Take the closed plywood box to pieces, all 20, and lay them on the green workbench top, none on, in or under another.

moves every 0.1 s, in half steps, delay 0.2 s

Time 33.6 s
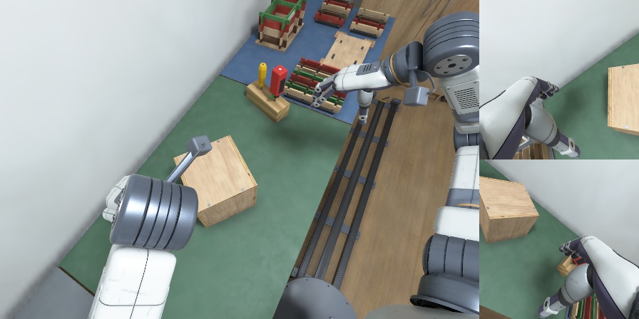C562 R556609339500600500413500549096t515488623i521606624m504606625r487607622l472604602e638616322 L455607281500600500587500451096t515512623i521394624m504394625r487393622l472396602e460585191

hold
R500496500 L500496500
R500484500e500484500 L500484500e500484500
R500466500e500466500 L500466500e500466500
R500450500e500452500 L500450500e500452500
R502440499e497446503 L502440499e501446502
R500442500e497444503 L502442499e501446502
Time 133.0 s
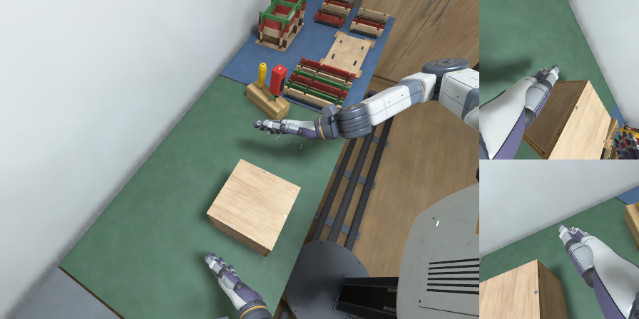C562 R518639335439562451446512583030t555604574i527643597m504653602r483645598l460623586e634612375 L493645267520518596570428498030t555396575i527356597m504346602r482355597l460377585e513612138

R496436578531490471500 L473416465493506461500
R500448589532488470500 L478430471495506467500
R507464600531490471500l500501499 L486450483498504476500
R514482612529490472500 L493474492498504486500
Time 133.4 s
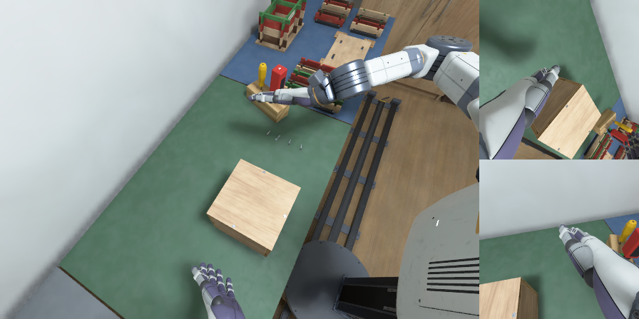C562 R517626352458583464441506581030t555604574i527643597m504653602r483645598l460622586e628603380 L488627259529516594547412501030t555396575i527356597m504346602r482355597l460377585e509595135

R521496616526492475500
R526506620524492476500l500502498
R527508617524492476500
R528510618524492476500
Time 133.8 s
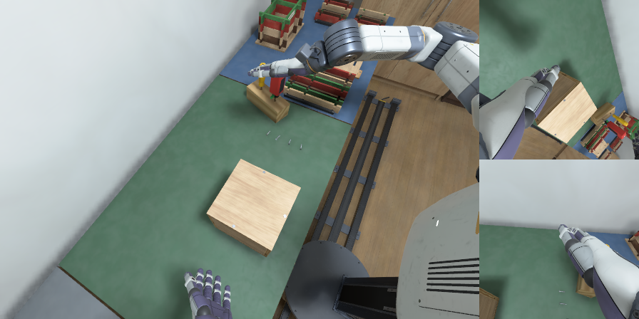C562 R520624371473593475438503578030t555604574i527643597m504653602r483645598l460624585e629598381 L487623258531515594541409501030t555396575i527356597m504346602r482355597l460377585e509594135

R525510618524492476500 L500500500
R525512615523492478500
R525512608523492480500e497488503
R521510585518494484500
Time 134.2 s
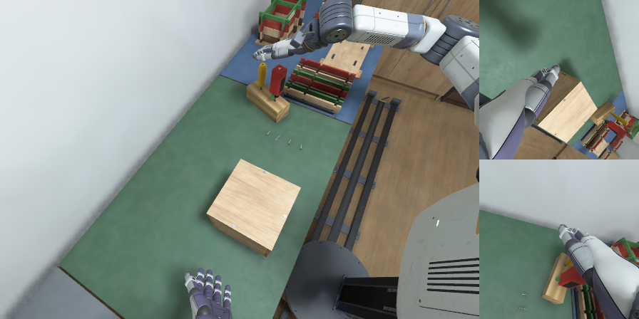C562 R526626394490599489434501575030t555604574i527643597m504653602r483645598l460624584e629596381 L487623258531515594542409501030t555396575i527356597m504346602r482355597l460377585e509594135

R517506562514496488500
R509502532508498493500
R503500513
R498500501
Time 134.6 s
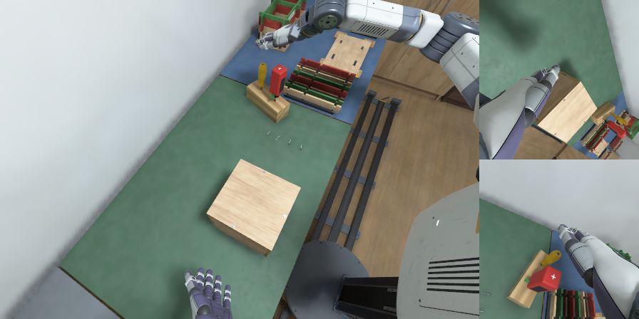C562 R530628410500600499431500573030t555604574i527643597m504653602r483645598l460624584e629594382 L487623258531515594542409501030t555396575i527356597m504346602r482355597l460377585e509594135

hold
hold
Rt503498502i499499502m500500501
Rt519481512i498491510m500494507r500498501
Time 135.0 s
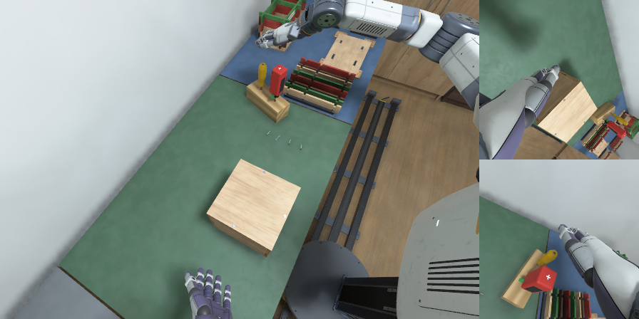C562 R530628411500600500431500573030t555604574i527643597m504653602r483645598l460624584e629594382 L487623258531515594542409501030t555396575i527356597m504346602r482355597l460377585e509594135

Rt521453530i496482517m500482515r502490509l501498503
Rt499425543i496473520m500466519r503478516l505491510
Rt456412538i496474516m500465515r504471518l509485515
Rt442431520i498481510m500476508r503474513l510485513
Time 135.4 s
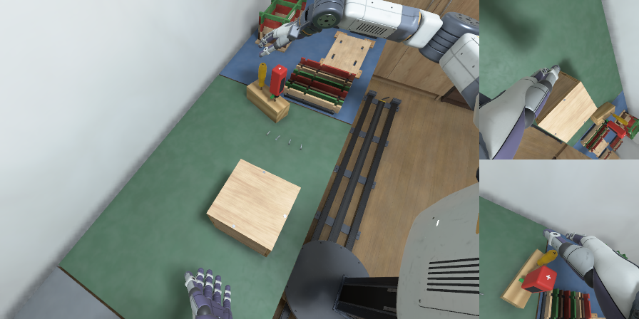C562 R530628411500600500431500573055t576559604i523625614m504633618r484633608l462620589e629594382 L487623258531515594542409501030t555396575i527356597m504346602r482355597l460377585e509594135

Rt460461504m500487503
Rt482482497r501493503l503496503
Rt492493498
R501508502500498500500t494511500i500488501m500487500r500486501l501491505
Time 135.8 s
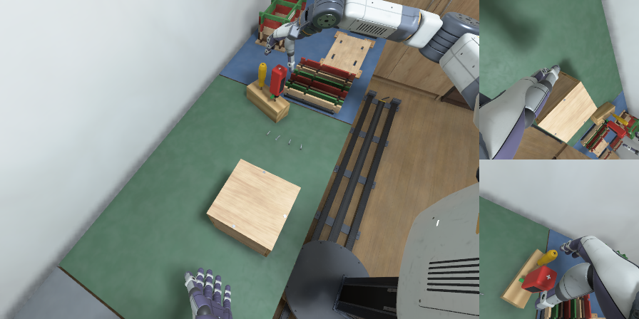C562 R530628411500600500431500573096t520490624i521606624m504607625r487607621l471605602e629594382 L487623258531515594542409501030t555396575i527356597m504346602r482355597l460377585e509594135

R501524502500490500500t497511501r500488500
R503550503498482501500t499513500i500487500m500489500r500489500l500491504
R502572506497478503500t500511500i500488500m500488500r500489500l500490504
R502586506497480503500t500510500i500494500m499488500r500488500l500492503
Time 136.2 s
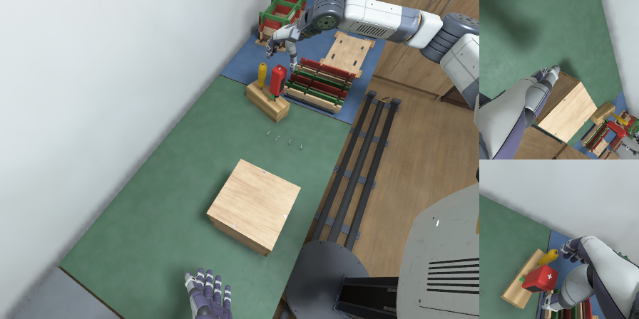C562 R531634411500600500426500567075t515503624i521591625m505594625r488593622l472594607e630595381 L487623258531515594542409501030t555396575i527356597m504346602r482355597l460377585e509594135

R503588503500486503500i500494500m499495500r500496500l501492501
R500578500t499500500i500499500r500496500
R500560500t500508499i500494500m500498499r500498500
R500538500t500501500i500498500m500497500
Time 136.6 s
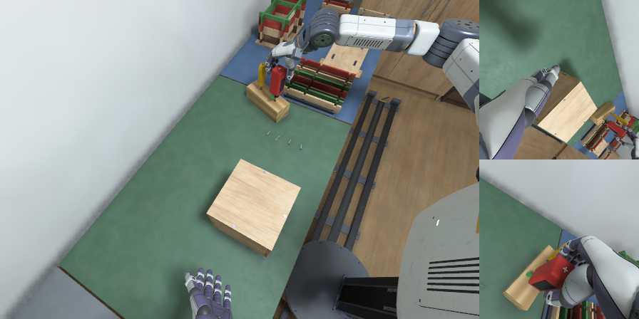C562 R531648412499600499421500561060t515510625i521584625m504586626r488585622l473585609e632598380 L487623258531515594542409501030t555396575i527356597m504346602r482355597l460377585e509594135

Rt501510499i500494500m500496500
Rt500497500i500501500m500499500
Rt500497500i500501500
Rt500503500i500495500m500495500r500495500l500494500
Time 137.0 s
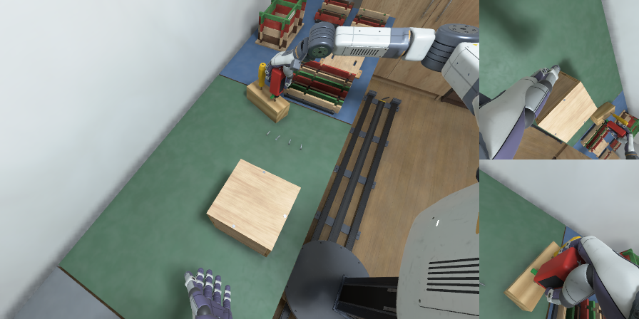C562 R531653412498600499421499561050t515516624i521580625m504582625r488583622l473585609e632600380 L487623258531515594542409501030t555396575i527356597m504346602r482355597l460377585e509594135

Rt500505500i500495500
Ri500495500m500495500r500495500l500494500
Rt500503500i500495500m500495500r500495500l500494500
Rt500503500i500495500m500495500r500495500l500494500
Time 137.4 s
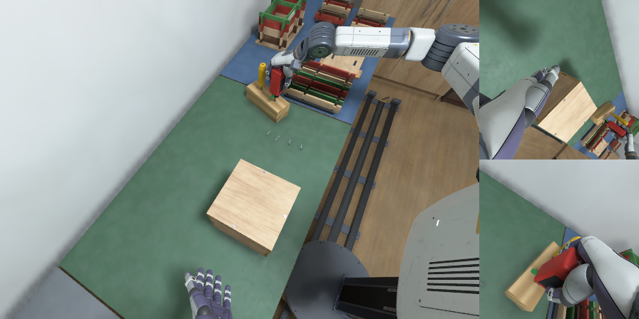C562 R531653412498600499421499561044t515518624i521576625m504577625r488578622l473579609e632600380 L487623258531515594542409501030t555396575i527356597m504346602r482355597l460377585e509594135

Rt500503500i500495500m500495500r500494500l500494500
Rt500499500i500501500m500495500r500494500l500495500
Rm500495500r500494500l500495500
Rt500509499i500495499m500499500l500498500
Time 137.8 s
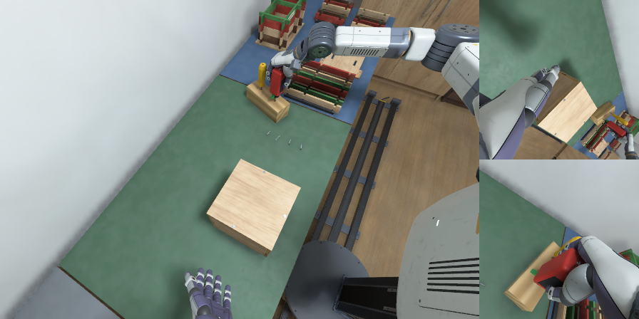C562 R531653412498600499421499561040t515518624i521573626m504572625r488571622l473571609e632600380 L487623258531515594542409501030t555396575i527356597m504346602r482355597l460377585e509594135

Rt502527494i500486497m500496498
Rt503540486i499479494m501492496
Rt504541484i499477493m501488495
Ri499475493m501486496r500498500l500499500
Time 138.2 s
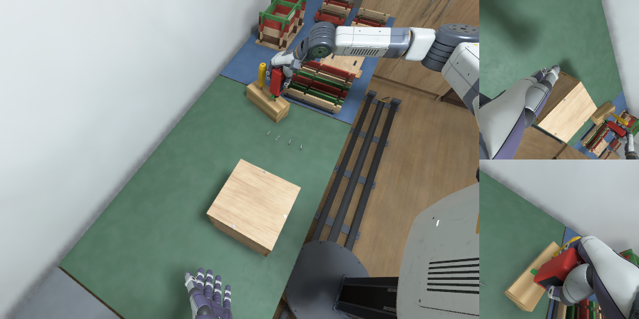C562 R531653412498600499421499561036t515522624i521573625m504573625r488567622l473569609e632600380 L487623258531515594542409501030t555396575i527356597m504346602r482355597l460377585e509594135

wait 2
Rt504538485i499474492m500485495
hold
R500498500
R500476500
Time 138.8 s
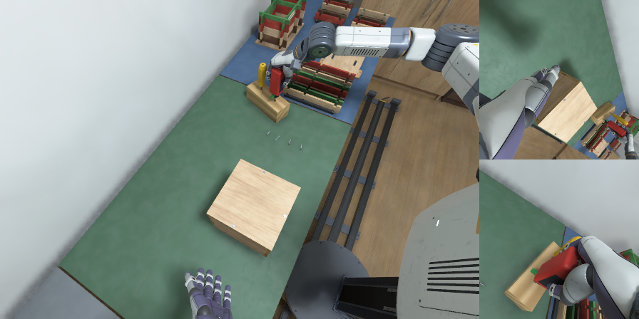C562 R531653412498600499421499561036t515523624i520574625m504573626r488565622l472568609e632600380 L487623258531515594542409501030t555396575i527356597m504346602r482355597l460377585e509594135

R500450500
R498412501
R498392494
R491400462
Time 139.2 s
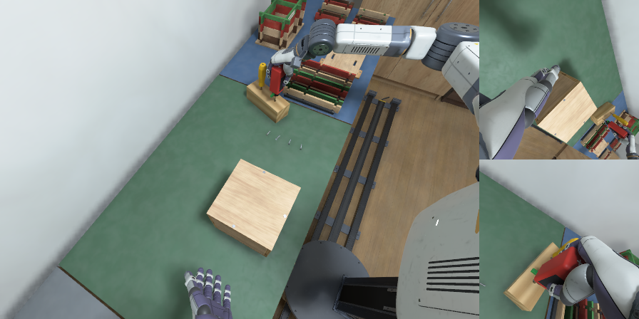C562 R531648412499600499421499561036t515523624i520574625m503573626r488565622l472568609e633598380 L487623258531515594541409501030t555396575i527356597m504346602r482355597l460377585e509594135

R484428426
R478456398e485494505
R476466389500498500500
R477468388499494498500
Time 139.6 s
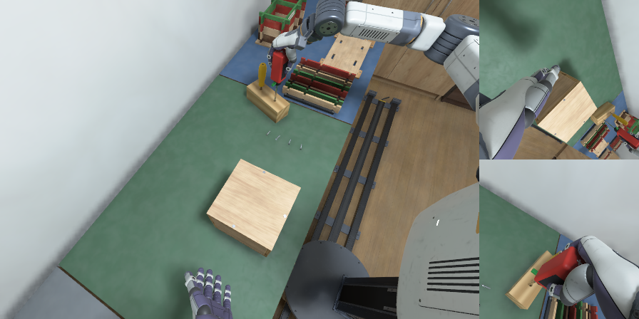C562 R529631403498600499421499561036t515523624i520574625m503573626r488565622l472568609e631595381 L487623258531515594542409501030t555396575i527356597m504346602r482355597l460377585e509594135

R476460389499490498500
R477450393500482500500
R478442400500474500500
R481432408502466499500
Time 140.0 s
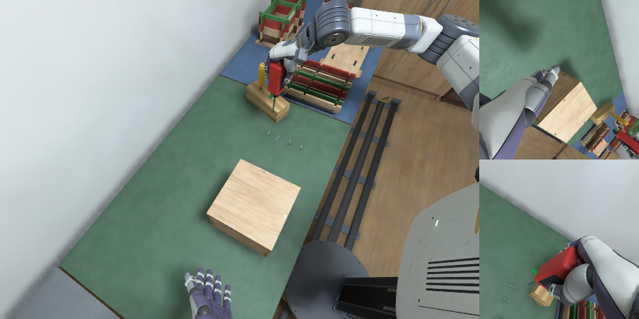C562 R525625382499600499418500558036t515523624i520574625m503573626r488565622l473568609e624596382 L487623258531515594542409501030t555396575i527356597m504346602r482355597l460377585e509594135

R482426415502462499500
R483422422502458499500
R483424422500458500500
R484428417500460500500e439480500
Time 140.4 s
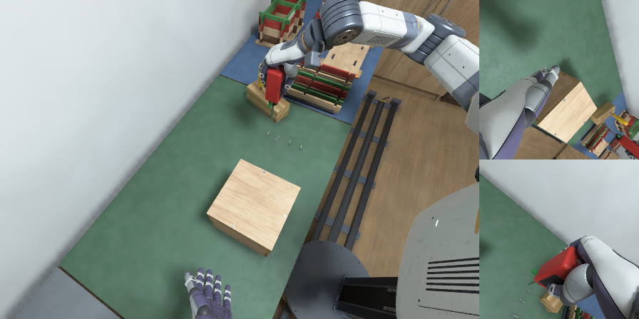C562 R521610363499600500406499535036t515523624i520574625m503573626r488565622l473568609e615595383 L487623258531515594542409501030t555396575i527356597m504346602r482355597l460377585e509594135

R482438405500466500500e428480496
R477454393502474499500e417482492
R475472385500484500500
R475486382
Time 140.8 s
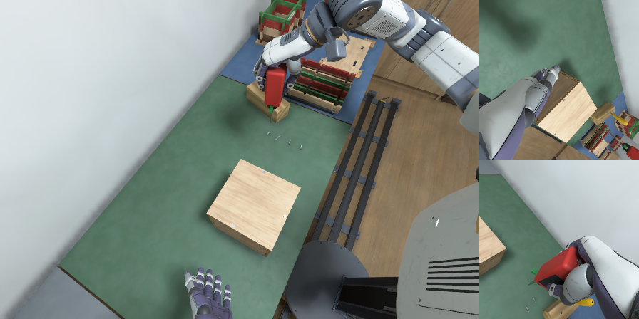C562 R517599346499600501401499513036t515523624i520574625m503573626r488565622l473568609e602592382 L487623258531515594542409501030t555396575i527356597m504346602r482355597l460377585e509594135

R475498382
R480510394500500500500
R483522409
R489534441
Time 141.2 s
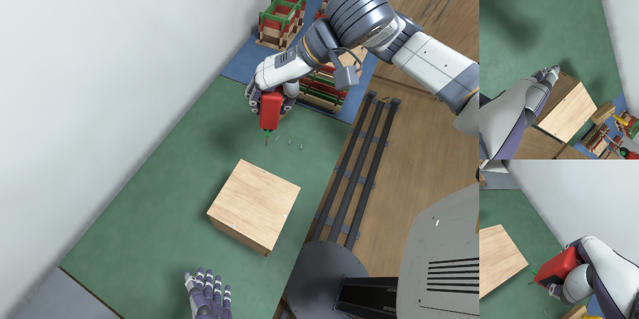C562 R513598327499600501400499509036t515523624i520574625m503573626r488565622l473568609e584591377 L487623258531515594541409501030t555396575i527356597m504346602r482355597l460377585e509594135

R495538473
R500528494
R501512502
Rt503538485m501484494
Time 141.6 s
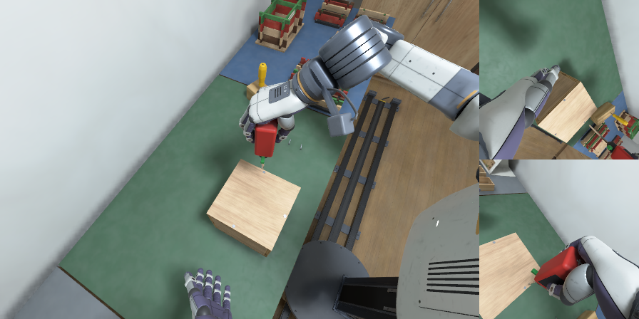C562 R511604316500600501400499510036t515523624i520574625m503573626r488565622l473568609e579594374 L487623258531515594541409501030t555396575i527356597m504346602r482355597l460377585e509594135

hold
hold
hold
R507502502
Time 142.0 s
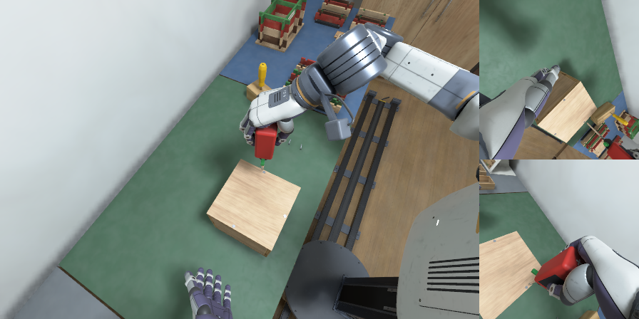C562 R511605316499600501400499509036t515523624i520574625m503573625r488565622l473568609e579594374 L487623258531515594542409501030t555396575i527356597m504346602r482355597l460377585e509594135

R513506502
R513508502
R507508502
R503506500
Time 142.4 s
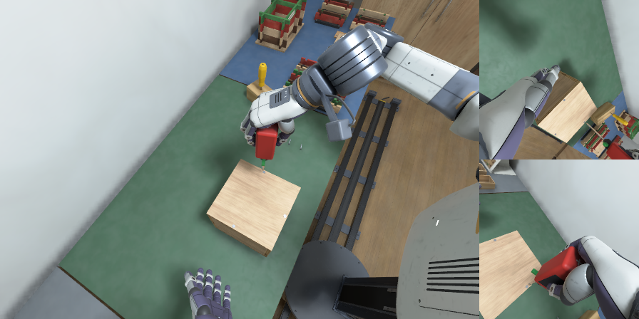C562 R512606317500600501400499509036t515523624i520574625m503573625r488565622l473568609e580595375 L487623258531515594542409501030t555396575i527356597m504346602r482355597l460377585e509594135

R500506500
R500506500
R500508500
R500512500
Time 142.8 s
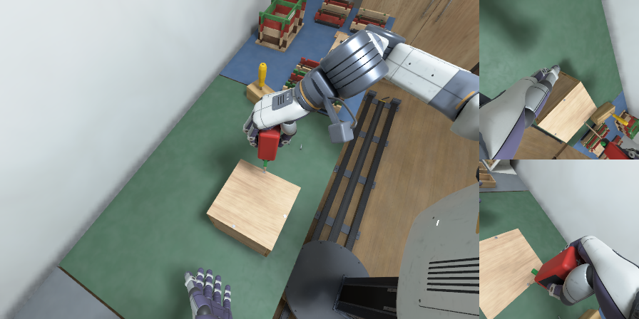C562 R512608317499600501400499509036t515523624i520574625m503573625r488565622l473568609e581596375 L487623258531515594541409501030t555396575i527356597m504346602r482355597l460377585e509594135

R500514500
R502518499
R500522500
R500526503t500538485i501473492m501486495
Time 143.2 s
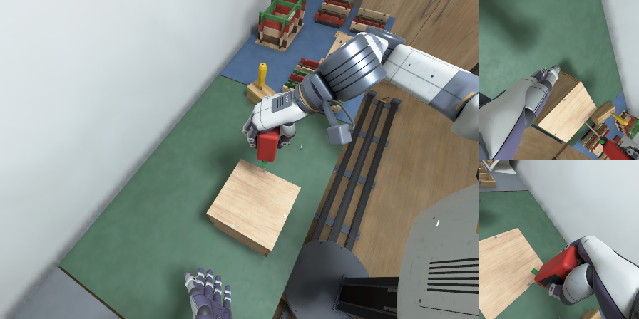C562 R512609317499600501400499510036t516523624i520574625m503572625r488565622l473568609e582597375 L487623258531515594542409501030t555396575i527356597m504346602r482355597l460377585e509594135

R500526503
R500526503t500539484i501474493m501489497
hold
hold
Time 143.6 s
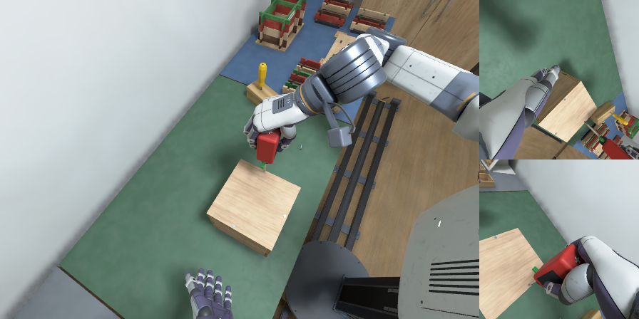C562 R513609317498600501401498511034t524523624i520574625m503569624r488565622l473568609e582597375 L487623258531515594542409501030t555396575i527356597m504346602r482355597l460377585e509594135

hold
R500524503
hold
R498524504
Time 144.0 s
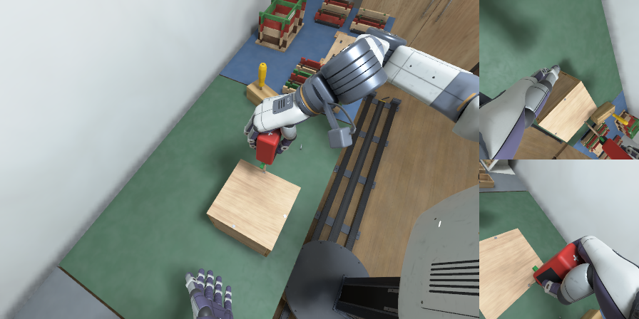C562 R513609317498600501401498510034t525523624i520574625m504569624r488565622l473568609e582597375 L487623258531515594542409501030t555396575i527356597m504346602r482355597l460377585e509594135

R498524504
R498524504
R500524503
hold
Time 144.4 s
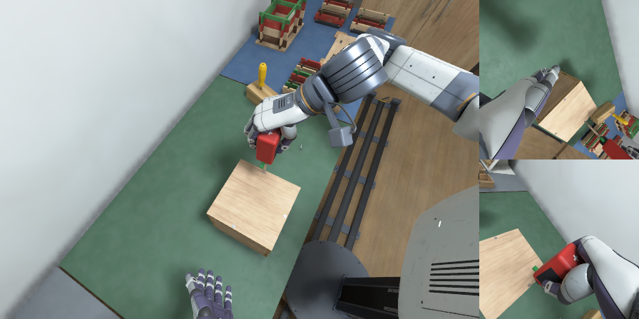C562 R512609317498600501401498510034t525523624i520574625m504569624r488565622l473568609e582597375 L487623258531515594542409501030t555396575i527356597m504346602r482355597l460377585e509594135

hold
hold
hold
hold
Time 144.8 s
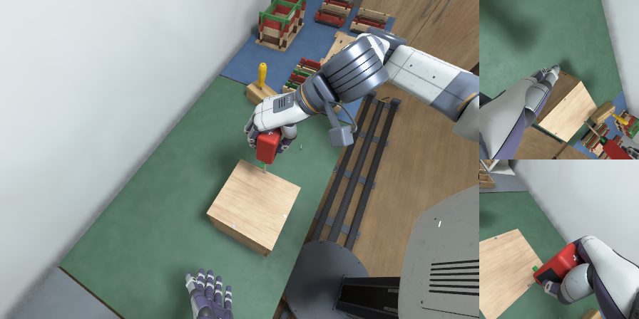C562 R513608316498600501401498510034t525523624i520574625m504569624r488565622l473568609e582597375 L487623258531515594542409501030t555396575i527356597m504346602r482355597l460377585e509594135

R498526504
R498524504
R498522504
hold
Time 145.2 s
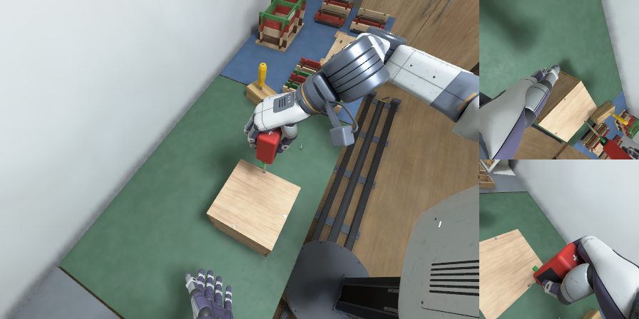C562 R513608316498600501401498510034t525523624i520574625m504569624r488565622l473568609e582597375 L487623258531515594542409501030t555396575i527356597m504346602r482355597l460377585e509594135

hold
R500522503
hold
R498522504
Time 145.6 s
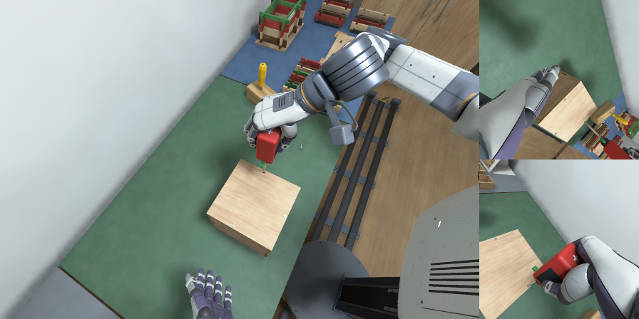C562 R512608316498600501401498510034t525523624i520574625m504569624r488565622l473568609e581596375 L487623258531515594542409501030t555396575i527356597m504346602r482355597l460377585e509594135

hold
R498522504
R500522503
R500522503
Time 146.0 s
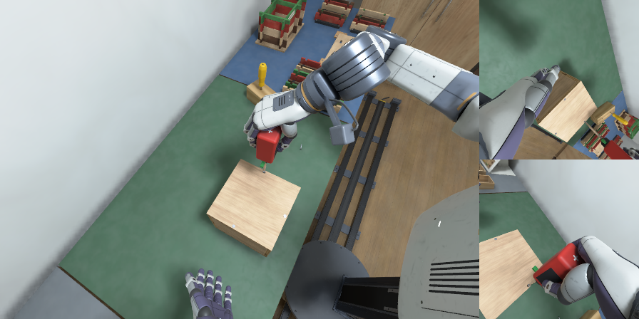C562 R512607317498600501401498510034t525523624i520574626m504569624r488565622l473568609e581596375 L487623258531515594542409501030t555396575i527356597m504346602r482355597l460377585e509594135

R500522503
R500522503
R500522503
R500520503
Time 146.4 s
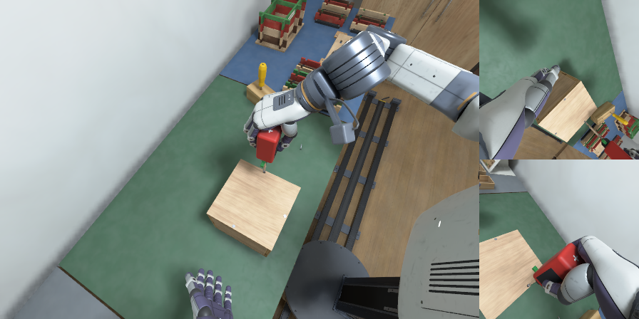C562 R512607316498600501401498510034t525523624i520574626m504570624r488565622l473568609e581596375 L487623258531515594542409501030t555396575i527356597m504346602r482355597l460377585e509594135

hold
hold
R500520503
hold
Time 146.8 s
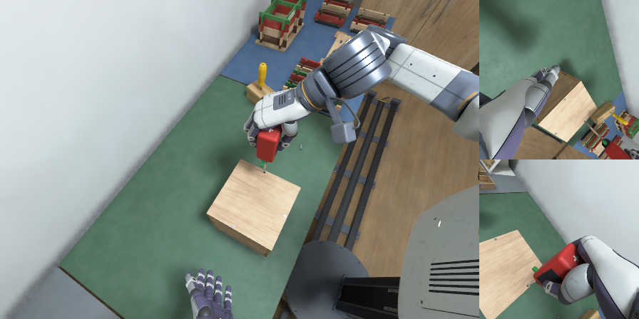C562 R512606316498600501401498510034t524523624i520574626m504570624r488565622l473568609e581596375 L487623258531515594542409501030t555396575i527356597m504346602r482355597l460377585e509594135

hold
hold
hold
R498520504
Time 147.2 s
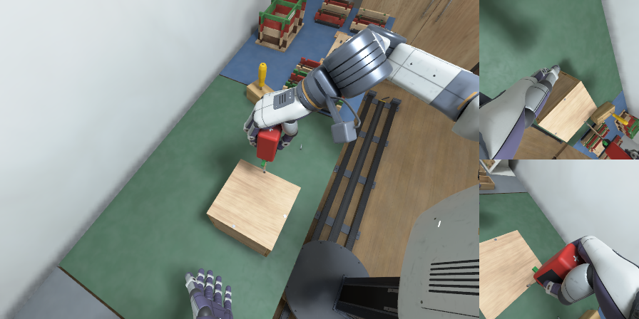C562 R513606316498600501401498510035t522523624i521575626m504571625r488565622l473568609e581596375 L487623258531515594542409501030t555396575i527356597m504346602r482355597l460377585e509594135

R500512503
R500504503
R497500503
R495500504
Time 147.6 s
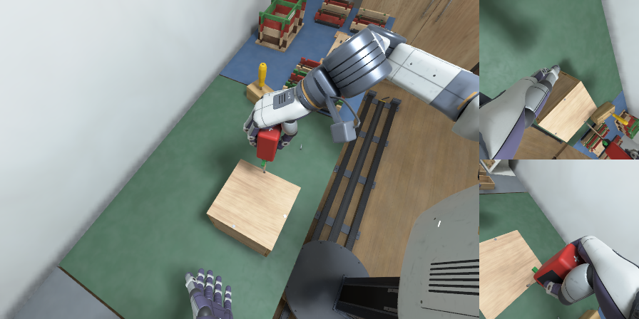C562 R513606317499600501400499510035t521523624i521575626m504571625r488565622l473568609e581595375 L487623258531515594542409501030t555396575i527356597m504346602r482355597l460377585e509594135

R497498500
R502498496
R503498495t503538484m500486495
R506496498
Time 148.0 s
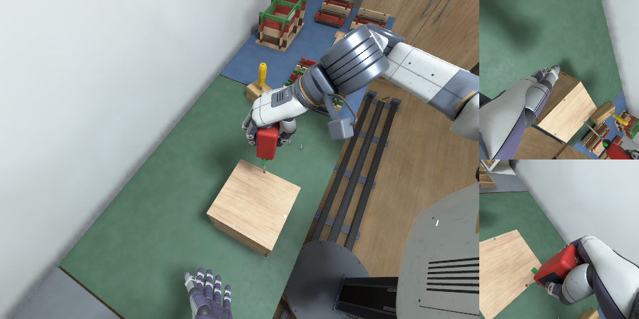C562 R512605317500600501400499510035t518523624i521575626m504573625r488565622l473568609e580595375 L487623258531515594542409501030t555396575i527356597m504346602r482355597l460377585e509594135

R504496502
R504496505
R498496504
R496496501t504538484
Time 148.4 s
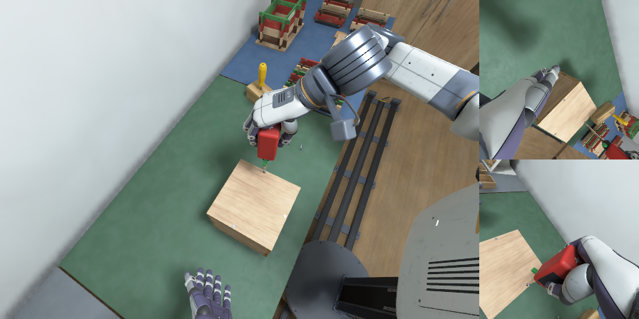C562 R513605317499600501400499509035t519523624i521575626m503572625r488565622l473568609e581595375 L487623258531515594542409501030t555396575i527356597m504346602r482355597l460377585e509594135

R494494500
R496496495
R500496494
R505496496
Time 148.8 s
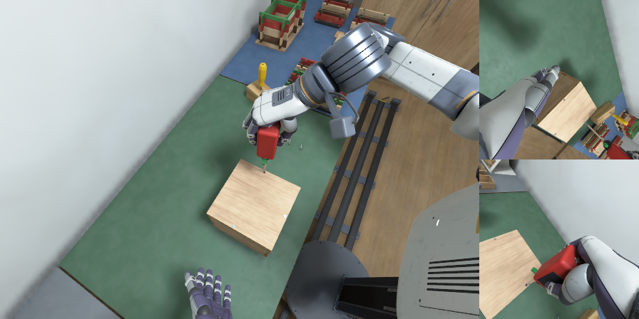C562 R512605317500600501400499509035t520523624i521575626m503572625r488565622l473568609e580594375 L487623258531515594542409501030t555396575i527356597m504346602r482355597l460377585e509594135

R504492499
R503490503
R500486503
R498482501t504539484
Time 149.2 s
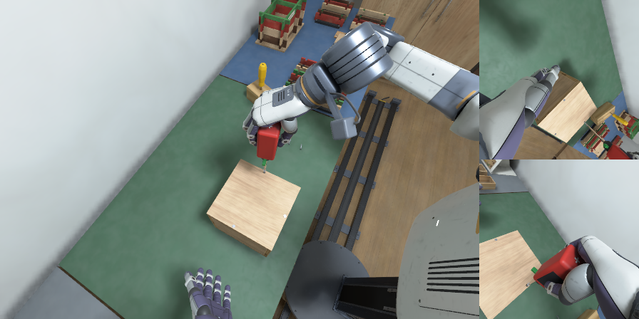C562 R512604317499600501400499509035t520523624i521575626m503572625r488565622l473568609e580594375 L487623258531515594542409501030t555396575i527356597m504346602r482355597l460377585e509594135

R500478500
R503478500
R512478508
R520480514
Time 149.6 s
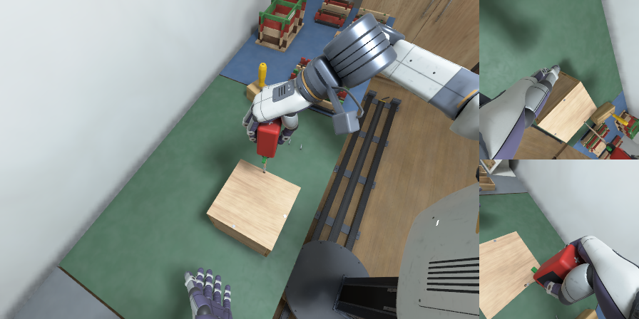C562 R512600317500600501400499509035t522523624i521575626m503571625r488565622l473568609e579592375 L487623258531515594541409501030t555396575i527356597m504346602r482355597l460377585e509594135

R517486514
hold
R501498502
hold
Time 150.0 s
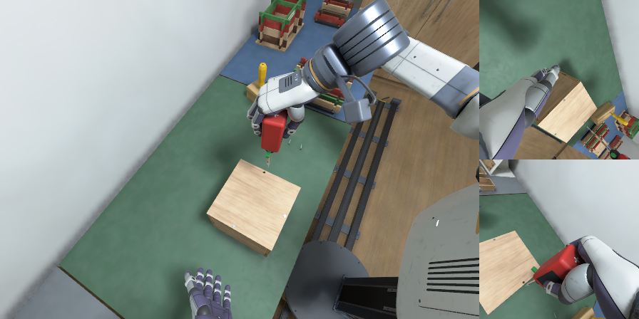C562 R515598319499600501400499509035t522523624i521575626m503571625r488565622l473568609e581591376 L487623258531515594542409501030t555396575i527356597m504346602r482355597l460377585e509594135

hold
hold
R502496524
R502496551
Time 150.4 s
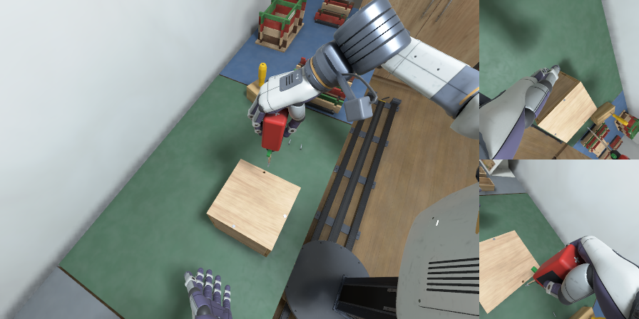C562 R515598319499600501400499509035t522523624i521575626m503571625r488565622l473568609e581591376 L487623258531515594541409501030t555396575i527356597m504346602r482355597l460377585e509594135

R501504587e574504528
R502518604498500501500
R502540612
R503558605498500501500
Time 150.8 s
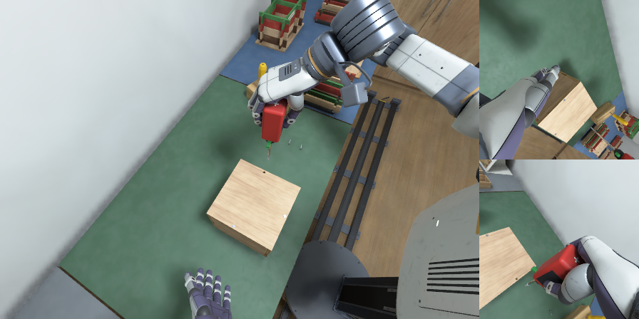C562 R515598330500600501400499509035t522523624i521575626m503571625r488565622l473568609e593592380 L487624258531515594541409501030t555396575i527356597m504346602r482355597l460377585e509594135

R501570599
R501572597498500501500
R501576597
R503576598
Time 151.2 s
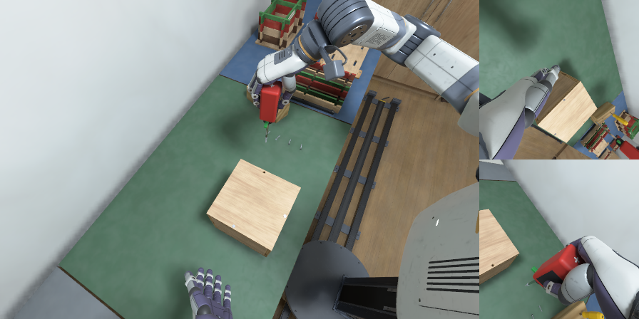C562 R515611352499600500400499509035t522523624i521575626m503571625r488565622l473568609e609597382 L487623258531515594542409501030t555396575i527356597m504346602r482355597l460377585e509594135

R503574598
R503574598
R501574597
R501574597
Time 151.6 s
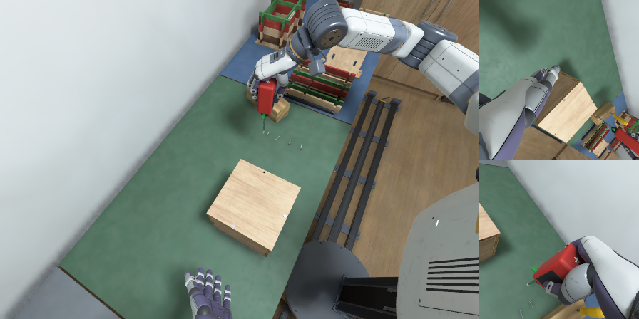C562 R516624369499600499400499509035t522523624i521575626m503571625r488565622l473568609e619600382 L487623258531515594542409501030t555396575i527356597m504346602r482355597l460377585e509594135

R502572591500500503500
R502568582
R501558557
R501546528
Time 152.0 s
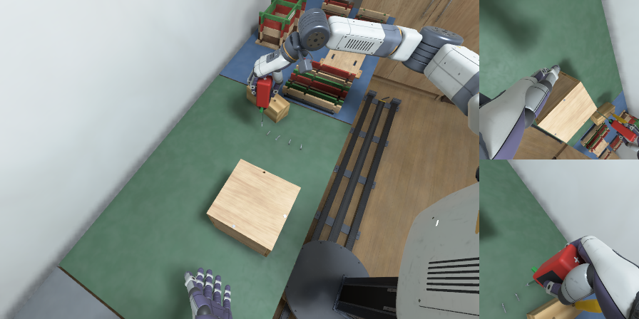C562 R516641389498600499400498509035t522523624i521575626m503571625r488565622l473568609e622603381 L487623258531515594542409501030t555396575i527356597m504346602r482355597l460377585e509594135

R499532508
R499518498
R495506491
R493502482t501538484i499473492m501487496
